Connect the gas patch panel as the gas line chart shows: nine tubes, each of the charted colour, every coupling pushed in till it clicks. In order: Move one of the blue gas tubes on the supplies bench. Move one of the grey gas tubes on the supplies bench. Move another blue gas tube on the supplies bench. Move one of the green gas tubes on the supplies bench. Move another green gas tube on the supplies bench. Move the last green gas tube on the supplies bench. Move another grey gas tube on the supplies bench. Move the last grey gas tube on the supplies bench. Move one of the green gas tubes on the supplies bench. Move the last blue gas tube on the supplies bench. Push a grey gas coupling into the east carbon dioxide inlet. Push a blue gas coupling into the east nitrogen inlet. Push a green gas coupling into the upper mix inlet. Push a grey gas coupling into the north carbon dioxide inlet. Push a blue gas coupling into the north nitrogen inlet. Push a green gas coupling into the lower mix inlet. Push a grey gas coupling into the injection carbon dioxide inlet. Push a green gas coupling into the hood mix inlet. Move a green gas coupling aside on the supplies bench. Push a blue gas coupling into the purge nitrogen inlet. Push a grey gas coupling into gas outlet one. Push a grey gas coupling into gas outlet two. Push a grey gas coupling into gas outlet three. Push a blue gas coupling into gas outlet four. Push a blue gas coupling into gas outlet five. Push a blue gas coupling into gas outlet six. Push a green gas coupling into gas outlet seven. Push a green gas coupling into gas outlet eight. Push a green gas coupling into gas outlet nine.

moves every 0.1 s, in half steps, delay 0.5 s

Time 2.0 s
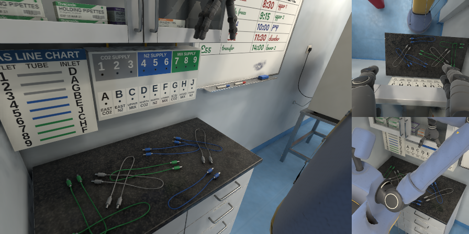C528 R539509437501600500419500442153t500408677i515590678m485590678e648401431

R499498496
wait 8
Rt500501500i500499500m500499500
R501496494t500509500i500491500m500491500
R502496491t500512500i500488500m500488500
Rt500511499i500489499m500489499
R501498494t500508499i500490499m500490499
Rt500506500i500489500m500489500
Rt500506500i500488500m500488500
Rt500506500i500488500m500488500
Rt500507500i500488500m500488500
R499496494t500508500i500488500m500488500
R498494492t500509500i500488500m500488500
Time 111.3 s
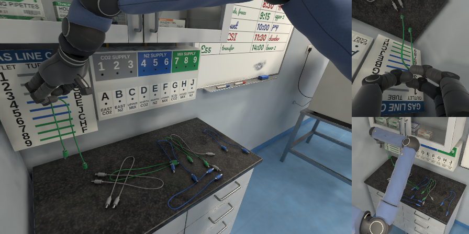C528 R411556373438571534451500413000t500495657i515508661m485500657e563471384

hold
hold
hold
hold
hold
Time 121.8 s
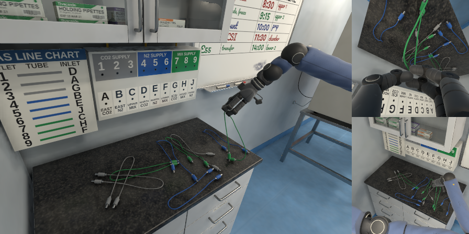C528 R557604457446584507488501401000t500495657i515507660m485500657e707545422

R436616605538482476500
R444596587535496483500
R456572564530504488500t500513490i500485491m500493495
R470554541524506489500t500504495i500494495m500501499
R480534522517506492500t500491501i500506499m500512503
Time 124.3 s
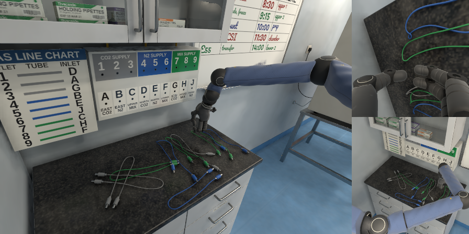C528 R537640480481594528530533410014t500481659i515517660m485517660e655532437

R425488385487520495500e387456485
R423486385487518495500e389448478
R424490387485518495500e391460475
R421486392485518497500e397480476
R421488392485518497500e401486473
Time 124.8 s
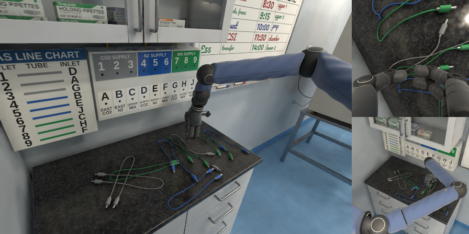C528 R521636450491598520515521404014t500481659i515517660m485517660e631524436

R423490395487516498500e401474465
R427488405489514498500e412480467
R438490417489514498500e430498476
R452492436490510500500e450508484
R466494456494506501500
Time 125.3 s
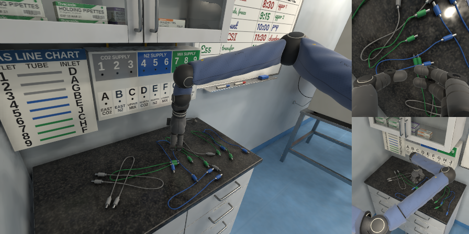C528 R502633421498599510499510400014t500481659i515517660m485517660e604514429

R483494477496504501500
hold
hold
hold
R499518496
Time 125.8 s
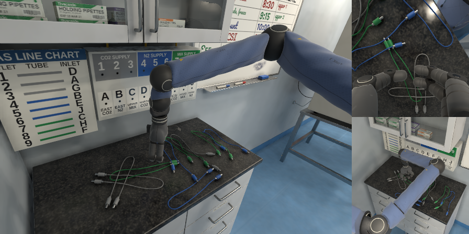C528 R487632400500600501488501401014t500481659i515517660m485517660e587511422

R497542496500502500500
R497570496
R499584496500504500500
R499588496502504502500e483552506
R499580496e484544503
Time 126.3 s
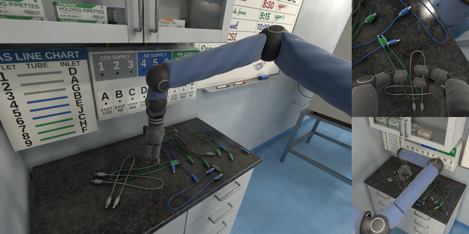C528 R485632398500600500487500401014t500481659i515517660m485517660e586512422

R499562496
R501546496
R499530496
R502516498
R502506498
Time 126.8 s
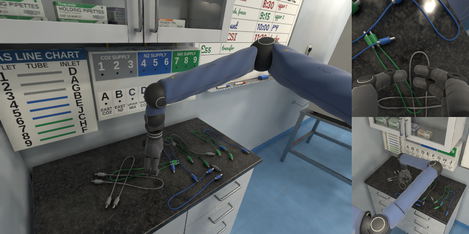C528 R485652398501600500484500401014t500481659i515517660m485517660e581524423

hold
Ri500501501
hold
Rm500501501
Rt500499501
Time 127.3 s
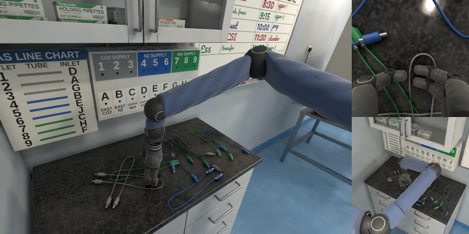C528 R484661397500600501484500401014t500481658i515517660m485517660e580529423

R502502500t500503501i500497501m500497501
Rt500504501i500496501m500496501
Rt500505500m500495500
Rt500504500i500495500m500495500
Rt500504500i500495500m500495500
Rm500495500
R502502498t500503500i500496500m500495500
Rt500504500i500496500
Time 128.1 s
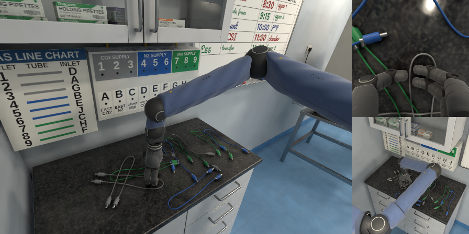C528 R484661397500600500484500401007t500485659i515514660m485514660e580529423

Ri500496500m500495500
Rt500504500i500496500
Rt500504500i500495500m500495500
Rt500500499i500499500m500499500
Rt500507496i500495497m500494497
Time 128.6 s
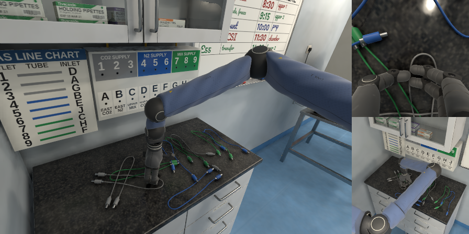C528 R484661398500600501484501401000t500490658i515508660m485507660e580529423

Rt500514490i500489493m500488492
Rt500519487i500486491m500485490
R502500498
R502494498
R501482496m500485491
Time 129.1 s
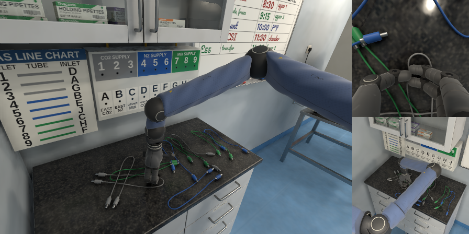C528 R484661398500600501484501401000t500490659i515506660m485505660e580529423

R497466496500502502500i500486491
R485444495501502506500
R470428494502500510500e510468498
R449410492503500516500e507460494
R431400490505502524500e511460496
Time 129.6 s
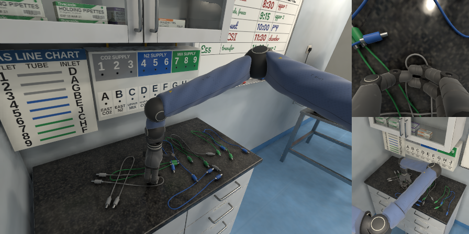C528 R484660398500600501484501401000t500493658i515505659m485505660e580528423

R418398488506504527500
R414400489506504531500
R418396488507502533500
R431394490507502535500e527476505
R449400490507502533500e532476506
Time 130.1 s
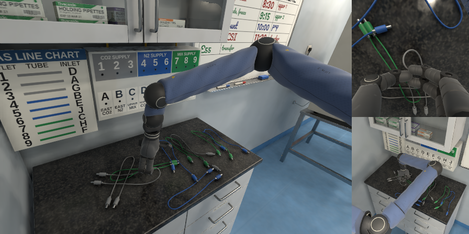C528 R474641396488599503483501401000t500493658i515504659m485504660e583519422

R463410491506500529500e537482509
R476426493505500525500e533492510
R481436496504500522500e531494510
R487444495504500518500
R489444494504500518500
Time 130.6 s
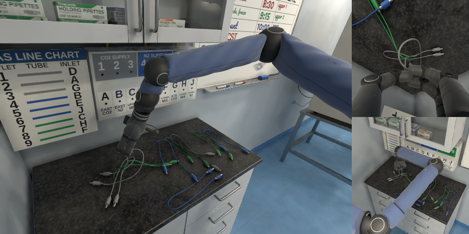C528 R454615394461592508480500402000t500492658i515504659m485504660e587511422

R491442494504500518500
R491442496504500518500
R493442495506500517500e528496507
R495446495506500517500i500486491m500485491e528496507
R495444495504500518500e528498507
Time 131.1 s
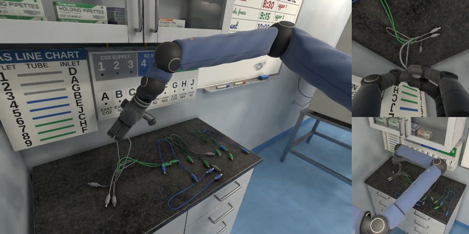C528 R448599393445583511480500402000t500493658i515504659m485504660e595508424

R495444495504500518500e528500508
R497444495504500518500t500518487e526502507
R497446496503500516500e526502507
R497448496503500516500e526504507
R497446496505500515500
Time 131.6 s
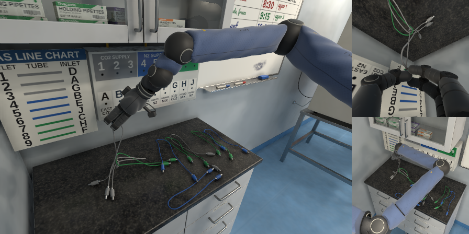C528 R446584393433573514479500402000t500492659i515504660m485504660e602505425

R499442496506500517500i500485490
R501438496504500520500
R501438496504500520500e530504508
R501444496503500516500t500518486m500484490
R501464496502500510500
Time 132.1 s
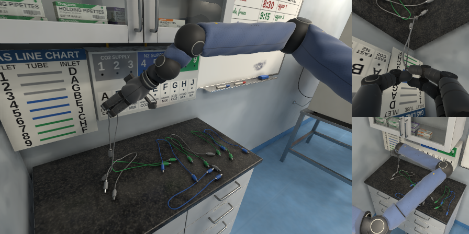C528 R445571393424562516479500402000t500493659i515504660m485504660e608504426

hold
hold
hold
hold
hold
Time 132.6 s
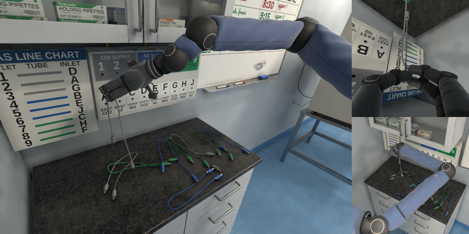C528 R445557393416551518479500402000t500493659i515504660m485504660e614503428

R501496494
hold
hold
hold
hold
